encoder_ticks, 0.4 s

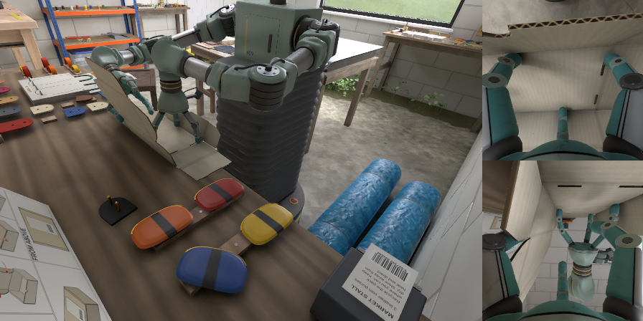R joints 60 39 -57 80 -78 75 31, 565 -91 880, 3 91 -41, -87 22 43, 98, tips 0 -58 146, 49 28 147, -49 28 147. L joints 80 16 -81 91 -140 118 151, 501 29 816, 0 0 -100, -45 89 0, 136, tips 0 76 146, 66 -38 147, -66 -38 146. Torso joints 262. Base. Camera 866 664 1242, -59 -55 -59, -71 70 6
2731,2496,1403,2957,1160,2897,2399,98,0,-58,146,49,28,147,-49,28,147,2954,2230,1128,3084,457,3396,3760,136,0,76,146,66,-38,147,-66,-38,146,262,0,0,2048

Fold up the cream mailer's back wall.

2717,2514,1407,2984,1155,2927,2177,105,0,-60,147,53,31,147,-53,31,147,2938,2224,1124,3048,476,3389,3732,121,0,73,147,66,-38,147,-62,-40,148,261,0,0,2048
